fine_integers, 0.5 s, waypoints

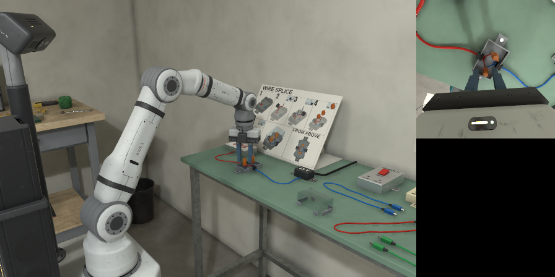R 631 52 46, 0 0 -100, 55 -84 0, 30. Base. Camera -229 -873 534, 57 76 -31, 80 -61 -3
63111,5205,4558,-30098,-8983,-84,2986,0,0,0

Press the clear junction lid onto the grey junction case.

62438,535,8546,-30017,-10955,798,6986,1,4,4
